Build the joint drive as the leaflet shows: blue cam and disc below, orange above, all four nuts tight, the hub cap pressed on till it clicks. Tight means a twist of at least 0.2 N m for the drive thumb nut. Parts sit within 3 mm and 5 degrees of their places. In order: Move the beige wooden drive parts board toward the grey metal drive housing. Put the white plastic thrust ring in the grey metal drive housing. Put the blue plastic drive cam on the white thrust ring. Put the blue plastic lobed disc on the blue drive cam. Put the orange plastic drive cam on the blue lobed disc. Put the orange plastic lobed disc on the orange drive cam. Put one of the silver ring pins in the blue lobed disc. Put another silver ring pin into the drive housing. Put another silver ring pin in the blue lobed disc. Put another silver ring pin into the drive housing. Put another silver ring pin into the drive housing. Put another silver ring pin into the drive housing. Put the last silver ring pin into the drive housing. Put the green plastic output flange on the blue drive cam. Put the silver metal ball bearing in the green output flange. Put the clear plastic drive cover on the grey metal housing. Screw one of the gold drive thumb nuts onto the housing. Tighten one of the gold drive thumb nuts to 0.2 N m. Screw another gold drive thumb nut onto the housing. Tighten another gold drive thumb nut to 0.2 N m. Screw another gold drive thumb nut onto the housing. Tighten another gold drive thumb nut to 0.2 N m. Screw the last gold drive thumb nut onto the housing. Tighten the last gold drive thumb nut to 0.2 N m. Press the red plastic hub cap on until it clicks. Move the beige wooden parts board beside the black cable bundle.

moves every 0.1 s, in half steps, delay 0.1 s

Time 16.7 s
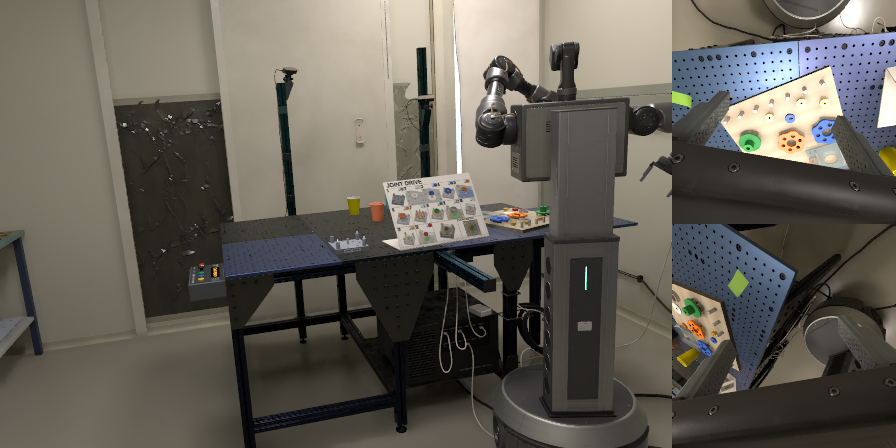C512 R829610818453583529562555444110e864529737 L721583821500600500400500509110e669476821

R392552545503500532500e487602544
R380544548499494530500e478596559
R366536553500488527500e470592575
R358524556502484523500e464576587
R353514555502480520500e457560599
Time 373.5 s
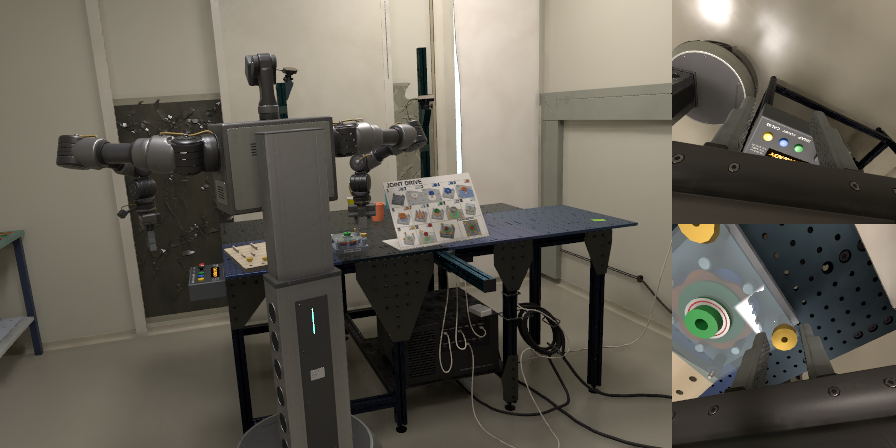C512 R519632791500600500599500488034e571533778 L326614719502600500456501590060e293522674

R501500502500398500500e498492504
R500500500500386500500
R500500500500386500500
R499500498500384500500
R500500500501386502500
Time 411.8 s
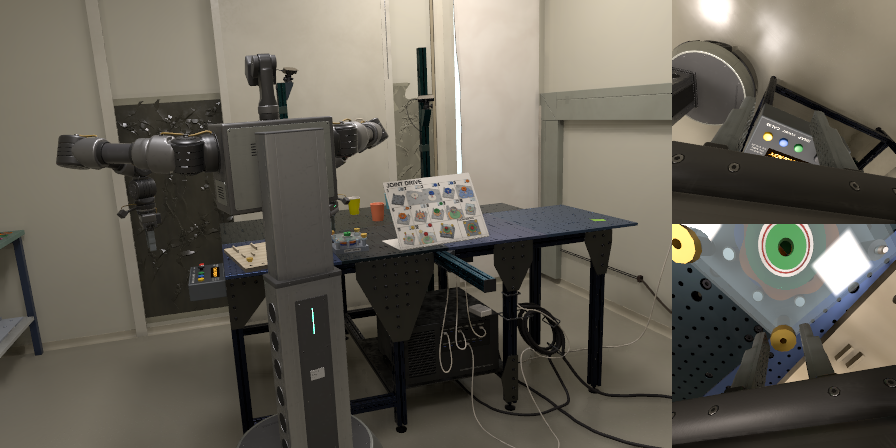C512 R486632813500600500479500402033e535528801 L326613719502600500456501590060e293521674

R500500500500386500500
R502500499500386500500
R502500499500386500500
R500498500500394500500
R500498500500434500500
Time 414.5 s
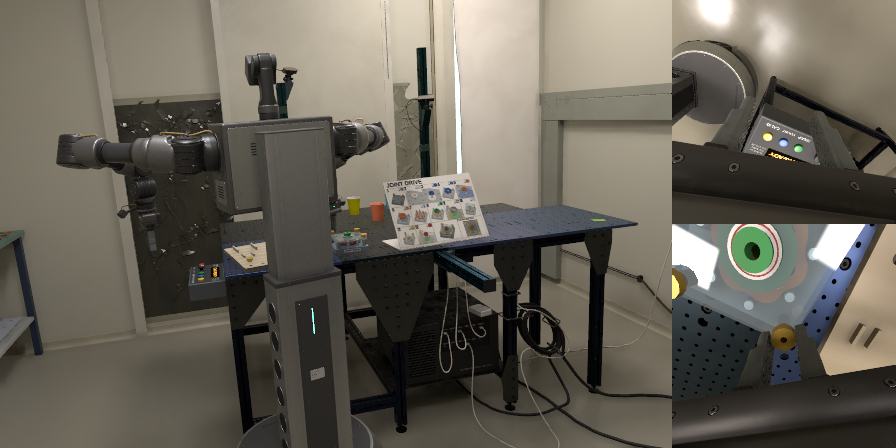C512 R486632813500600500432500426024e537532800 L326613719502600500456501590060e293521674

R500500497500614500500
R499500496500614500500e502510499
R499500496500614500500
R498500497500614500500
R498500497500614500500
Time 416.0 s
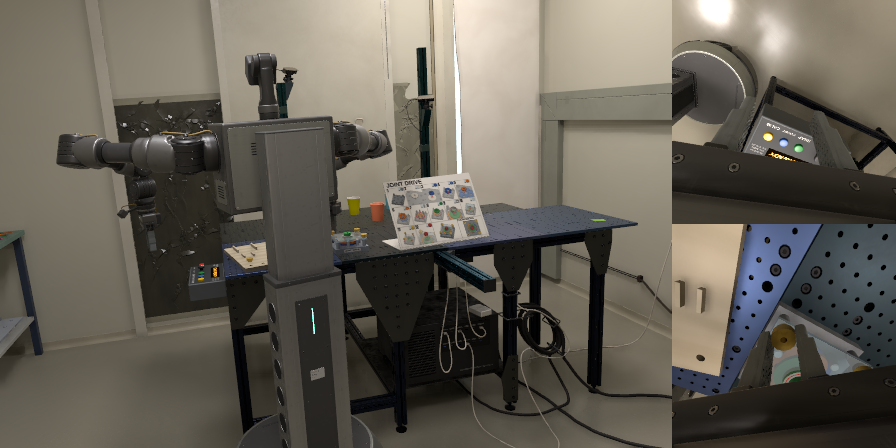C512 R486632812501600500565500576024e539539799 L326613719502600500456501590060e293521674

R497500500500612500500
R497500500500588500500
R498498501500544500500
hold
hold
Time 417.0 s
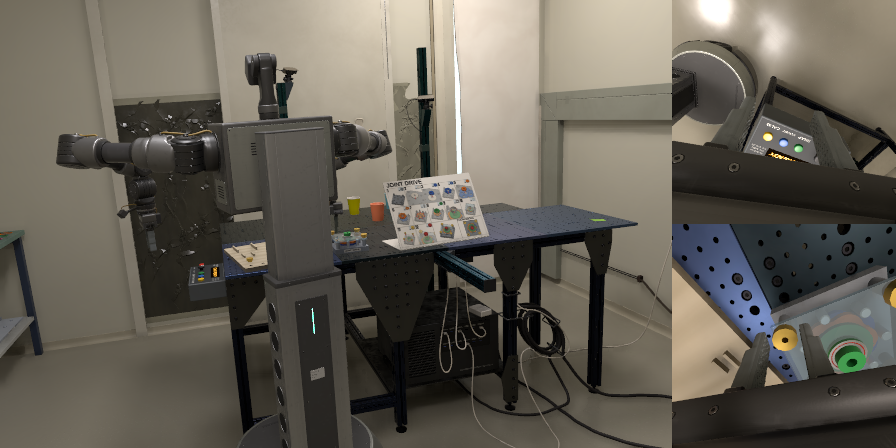C512 R486632813500600500600500505033e539540798 L326613719502600500456501590060e293521674

R500500500500454500500
R500500500501414502500e497490502
R500500497501392502500
R502500499500386500500
R500500500500386500500
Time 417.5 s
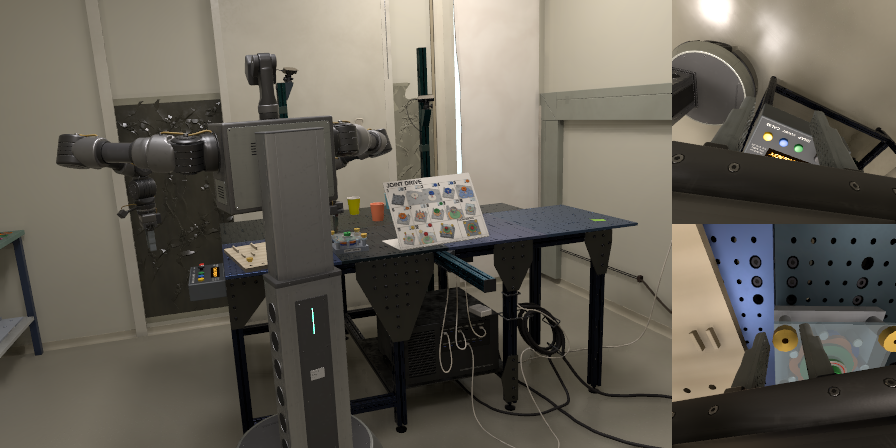C512 R486632813500600500584500554033e539538799 L326613719502600500456501590060e293521674

R500500500500386500500e495486503
R500500500500386500500
R500498500500386500500
R502500499500386500500
R500500500500386500500e497486502
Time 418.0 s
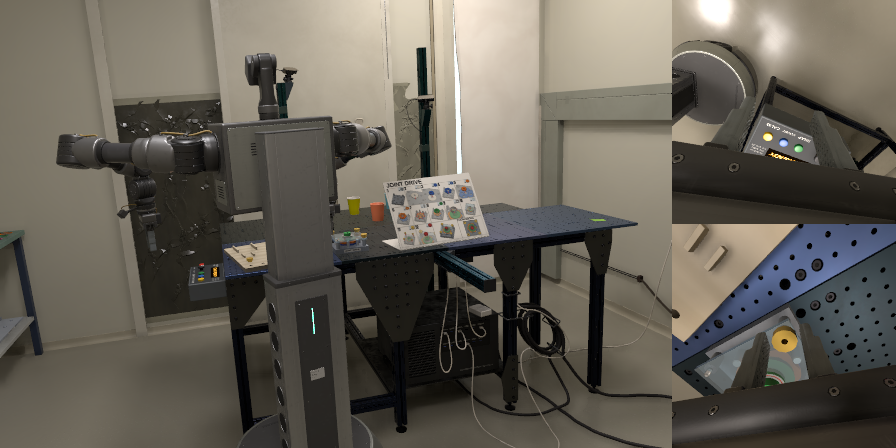C512 R486632813500600500497500600033e538536799 L326614719502600500456501590060e293521674

R500500500500388500500
R500498500500386500500
R500500500500386500500e492486503
R500500500501388502500 Le501502502
R500500500501386502500
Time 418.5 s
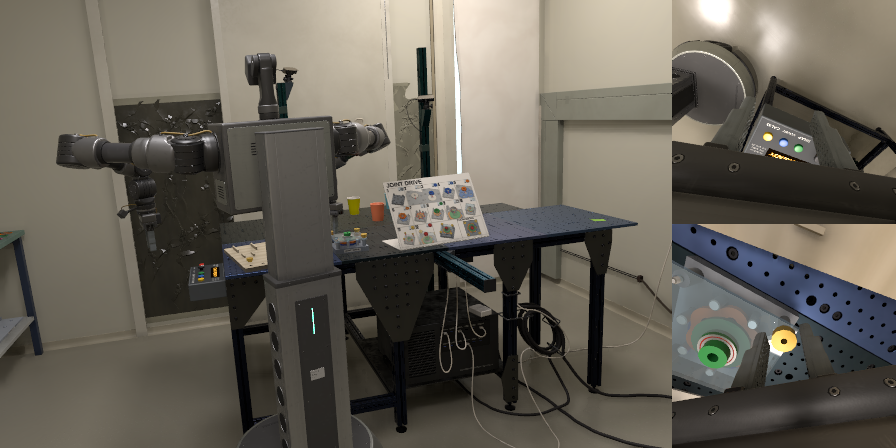C512 R486632813500600500412500548033e537533800 L326613719502600500456501590060e293521674

R502500499500386500500e493488505
R498496501500386500500
R500498500500388500500
R500498500500386500500
R502502499500386500500e492488503
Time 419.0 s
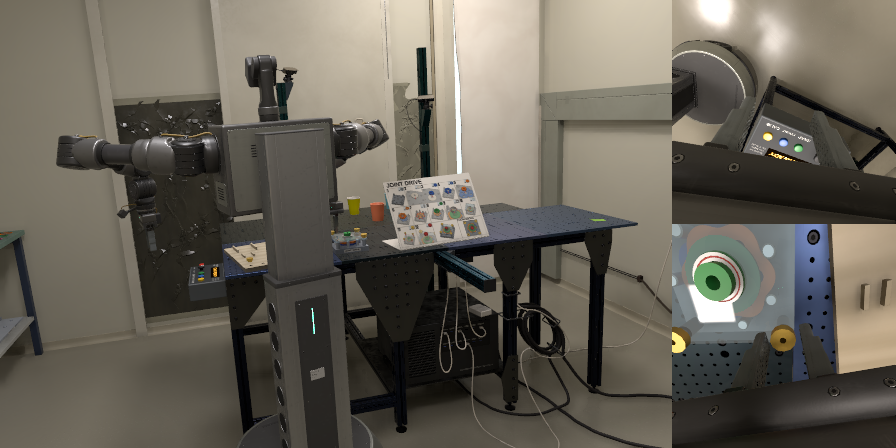C512 R486631813500600500414500449033e536530801 L326613719502600500456501590060e293522673

R502502499500386500500
R500500500500386500500
R500500500500386500500e503504500
R500498500498386501500
R502500499498386501500
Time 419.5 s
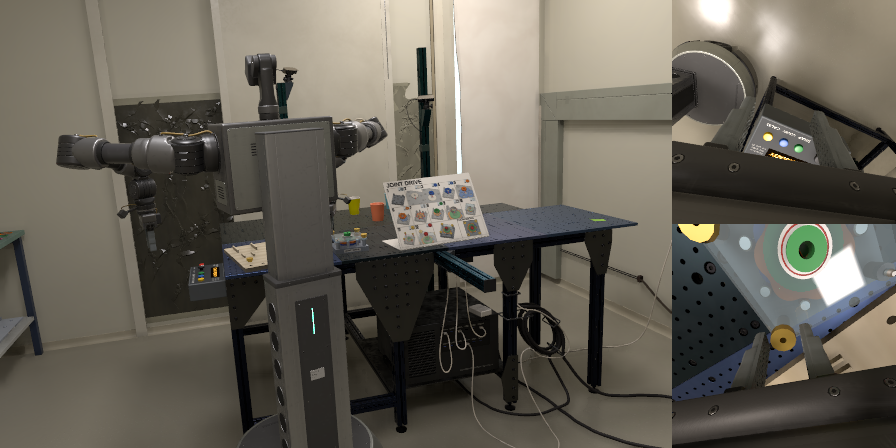C512 R486632813500600500499500400033e535528801 L326614719502600500456501590060e293521674

R500500500500386500500
R500498500500386500500
R500498500500392500500e490486503
R500500500500432500500
R500500500500474500500
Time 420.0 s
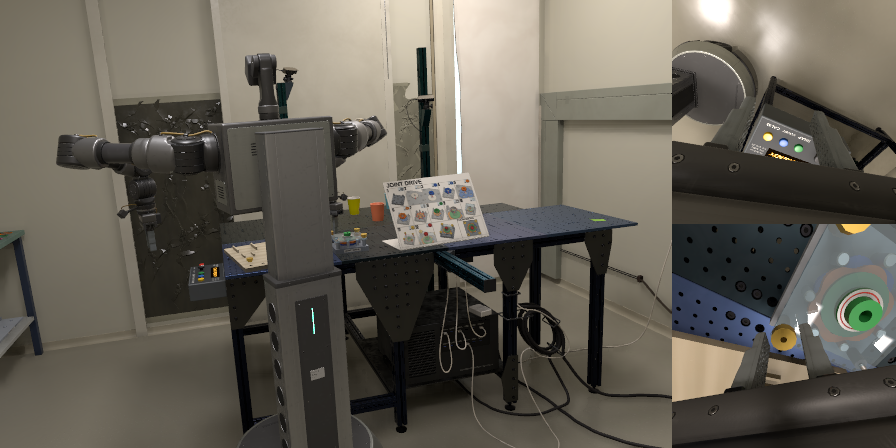C512 R486631813500600500585500447033e534526801 L326613719502600500456501590060e293521674

hold
hold
R500500500500502500480
hold
R500500500500500500500
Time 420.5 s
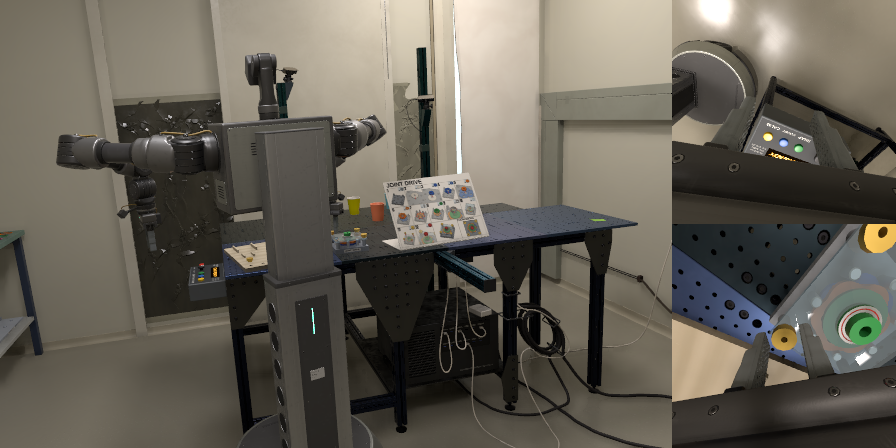C512 R486632813500600500590500457033e533525801 L326614719502600500456501590060e293521674

hold
hold
hold
R500500500500508500500
R500500500500546500500
R500500500500588500500
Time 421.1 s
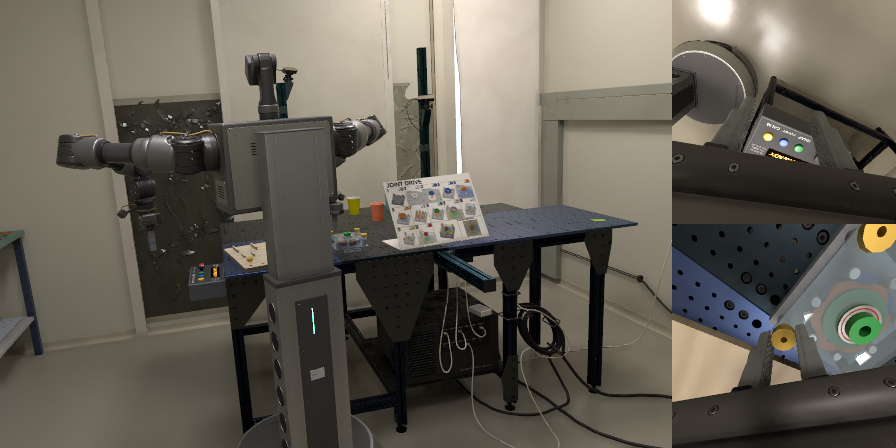C512 R486632813500600500589500455025e533525801 L326613719502600500456501590060e293521674

R500500500500608500500e508510497
R500500500500612500500
R500500500500612500500
R499500498500614500500
R499500498502614499500e504508499 Le500502500
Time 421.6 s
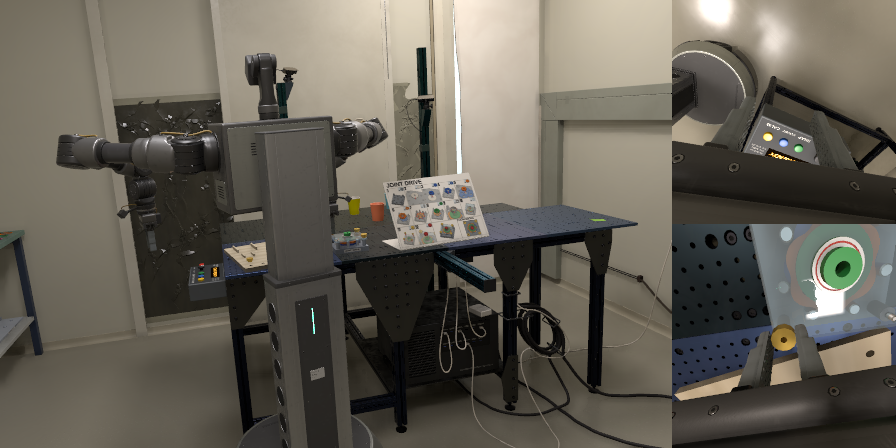C512 R486632813500600500519500402025e535529801 L326613719502600500456501590060e293521674

R499500498500614500500
R499500498500612500500
R499500498500614500500
R499500498500614500500e502510499
R499500498500614500500
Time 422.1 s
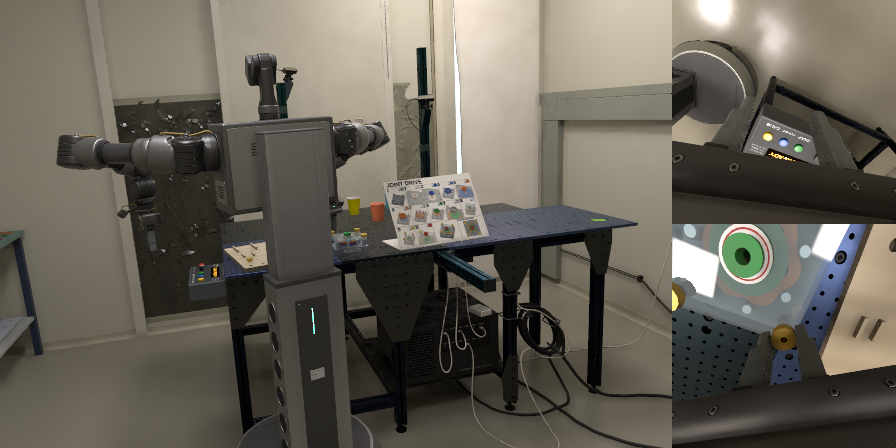C512 R486632813500600500425500434025e537532800 L326613719502600500456501590060e293522674

R499500498500612500500
R499500498500614500500
R499500498500614500500e500506500
R498500497500614500500
R498500497500614500500
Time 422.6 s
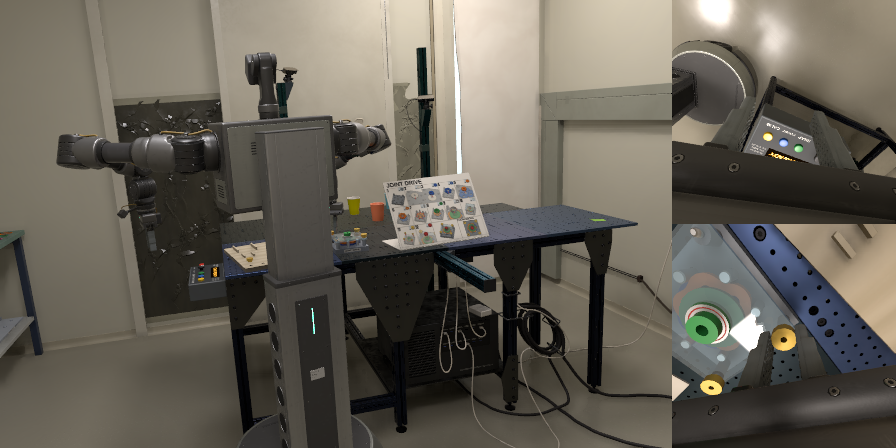C512 R486632813500600500405500530025e538534800 L326613719502600500456501590060e293521674

R498500497500612500500
R498500497498612501500
R498500497498612501500e503510498
R496500498500614500500
R496500498500614500500
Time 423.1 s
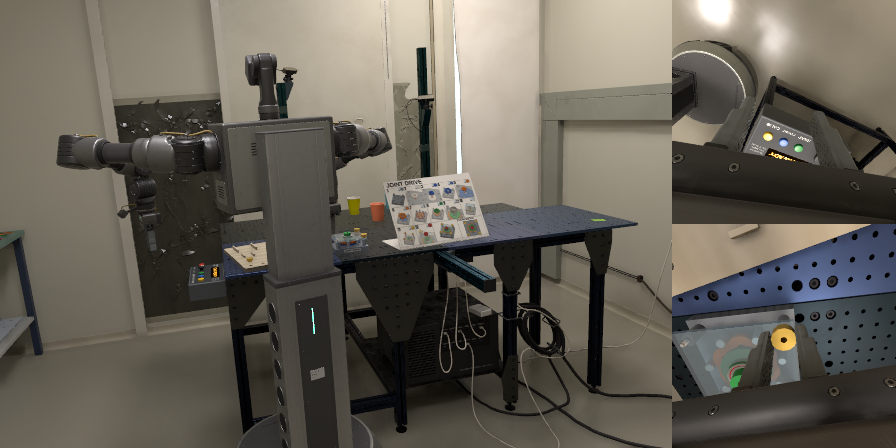C512 R486632813500600500477500597024e539537799 L326613719502600500456501590060e293521674

R497500500498612501500e502506499
R497500500498614501500
R497500500500614500500
R497500500500614500500
R497500500501614502500
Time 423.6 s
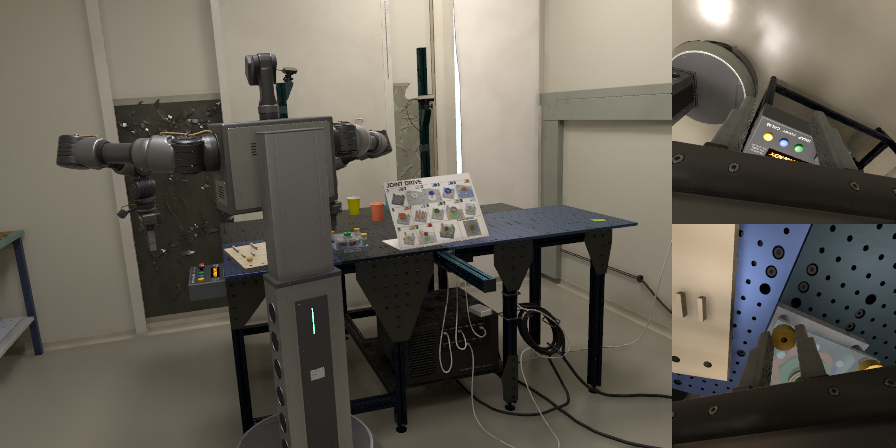C512 R486632813501600500572500569024e539540799 L326613719502600500456501590060e293522674

R497500500501606502500e503506498
R497500500500568500500
R497500500500526500500
hold
hold
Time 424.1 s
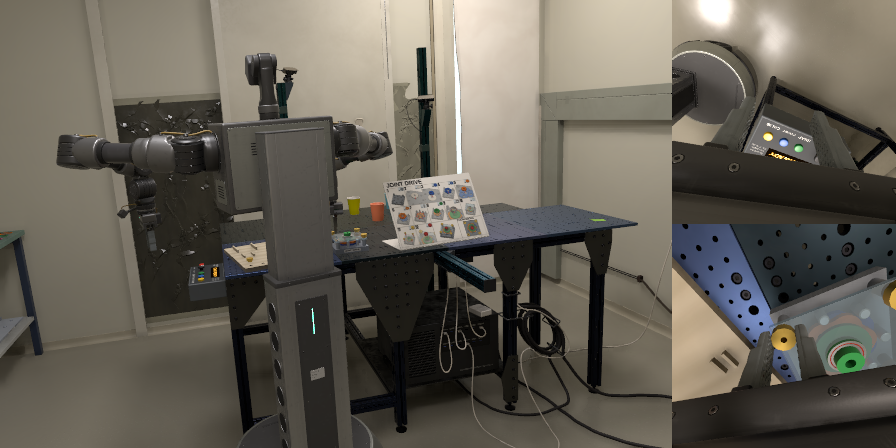C512 R486632813500600500600500505024e540541798 L326613719502600500456501590060e293521674

R497500500500498500515
R497500500500498500509
hold
hold
hold
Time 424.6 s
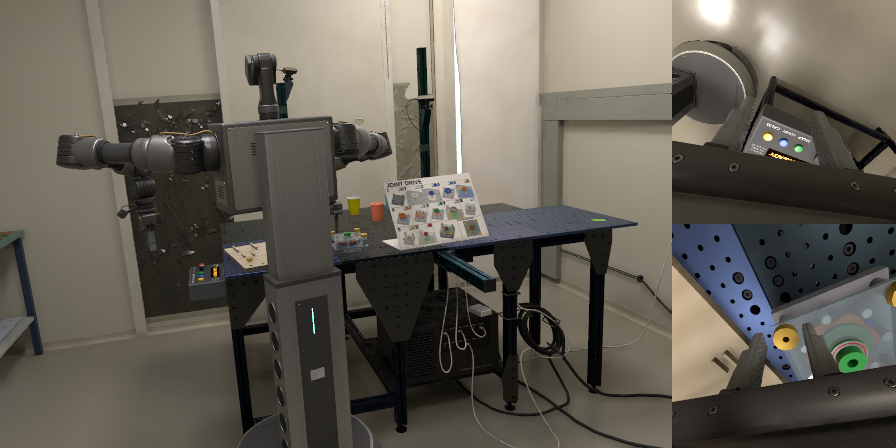C512 R486632813500600500600500505036e539541798 L326614719502600500456501590060e293521674

hold
R502498499500492500500
R502498499500454500500
R500500500500412500500
R500500500500390500500
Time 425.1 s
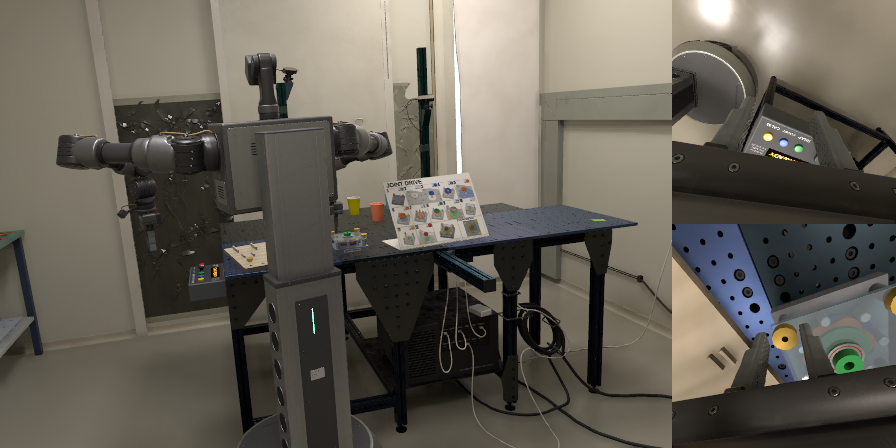C512 R486632812500600500598500519033e540541798 L326613719502600500456501590060e293521674

R500500500500386500500e500484503
R500500500500386500500
R500498500500386500500
R500498500500384500500
R500500500500386500500
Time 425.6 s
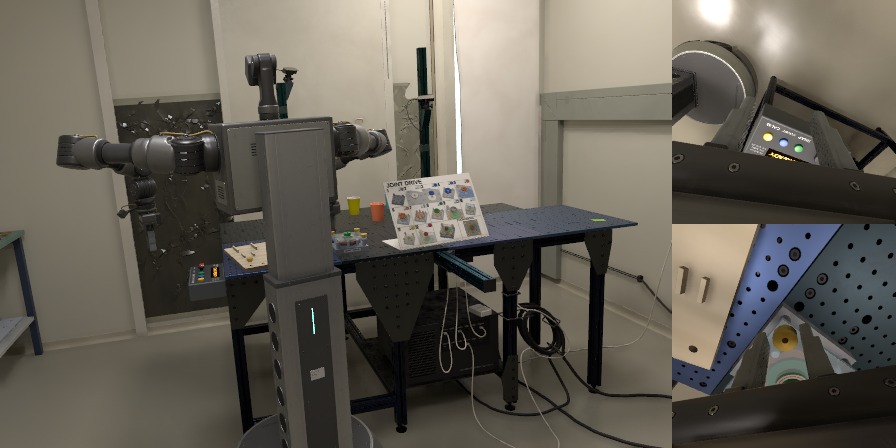C512 R486632812500600500535500594033e539539799 L326613719502600500456501590060e293522674

R500500500500384500500e497488502
R500500500500384500500
R500498500500384500500
R500500500500386500500e497488502
R500500500500386500500
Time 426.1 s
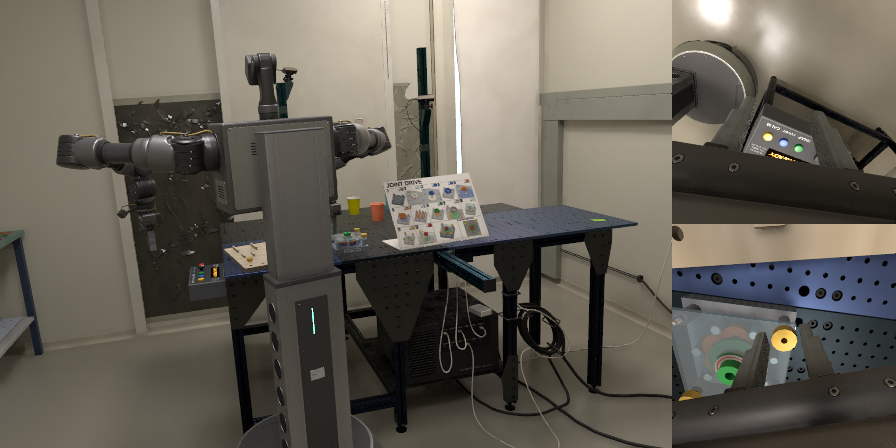C512 R486632813500600500436500577033e539536799 L326614719502600500456501590060e293521674

R500500500500386500500
R500500500500386500500e497484502
R500500500500386500500
R500498500500386500500
R502500499500384500500
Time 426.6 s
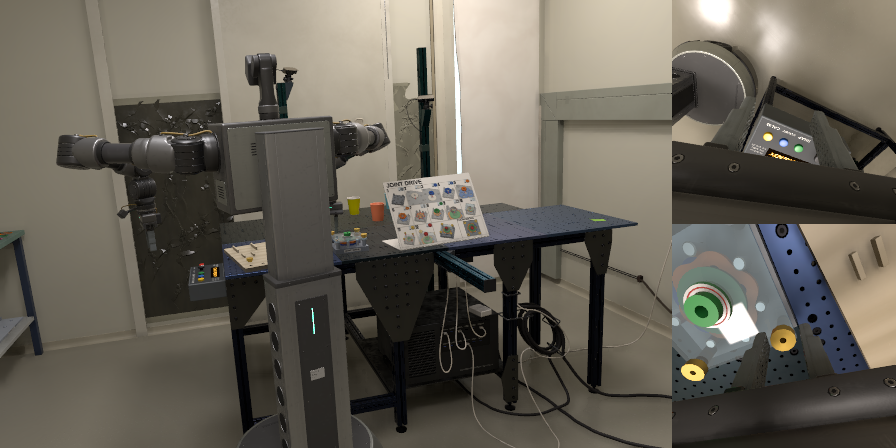C512 R486632813500600500401500484033e537533800 L326614719502600500456501590060e293522674

R502500499500386500500
R500500500500392500500e492484503
R500498500498432501500
R500498500500474500500
R500500500500496500500
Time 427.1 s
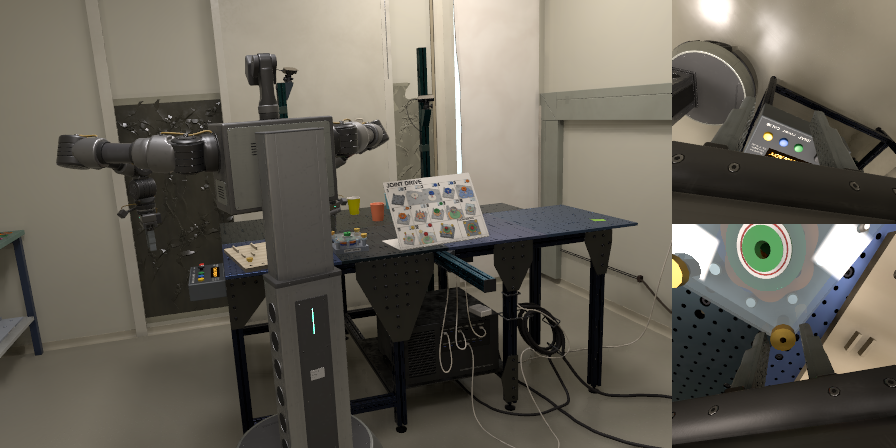C512 R486631813500600500452500412033e536530801 L326613719502600500456501590060e293521674

hold
hold
R500500500500500500480
hold
hold
hold
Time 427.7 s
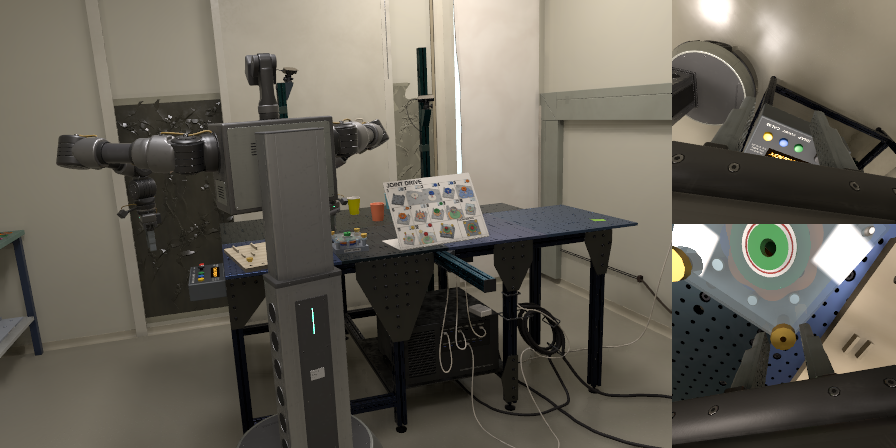C512 R486631813500600500454500411030e536530801 L326613719502600500456501590060e293521674

R500500497
hold
R500500497500526500500
R500500497500572500500
R500500497500606500500
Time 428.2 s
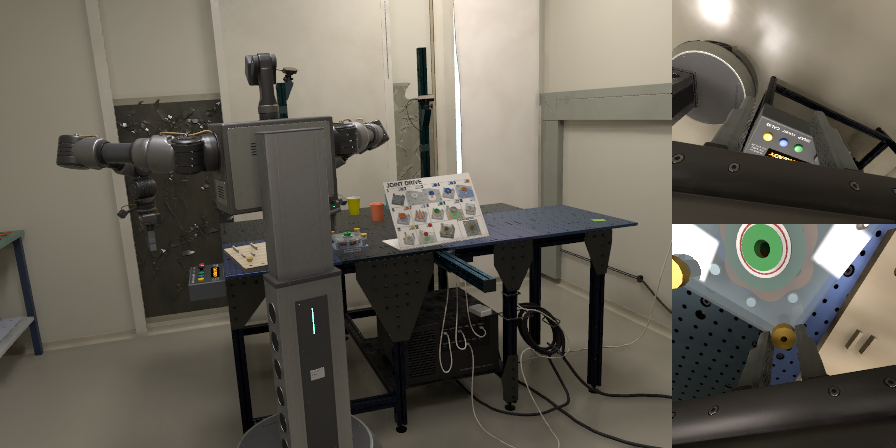C512 R486631813500600500442500418024e536530801 L326614719502600500456501590060e293521674

R500500497500618500500
R500500497500620500500e502512499
R500500497500622500500
R498500497500622500500
R498500497500620500500
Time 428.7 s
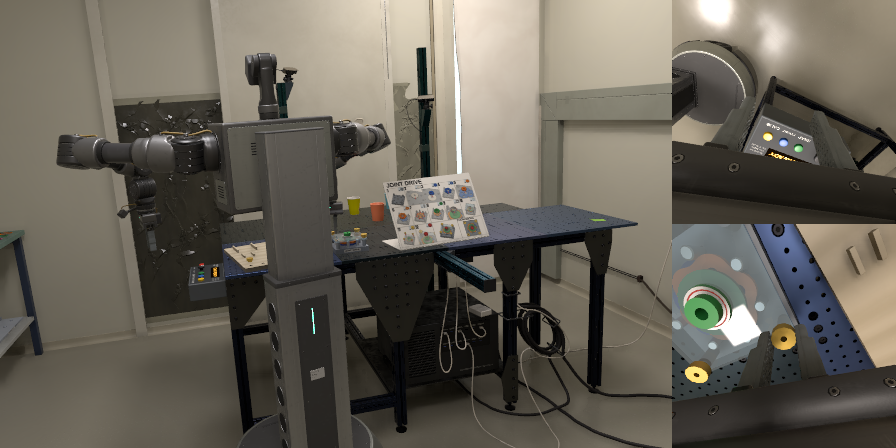C512 R486632813500600500401500510024e538534800 L326613719502600500456501590060e293521674

R498500497498622501500e502508499
R498500497498622501500
R498500497500620500500
R498500497500620500500
R496500498498622501500e503510498
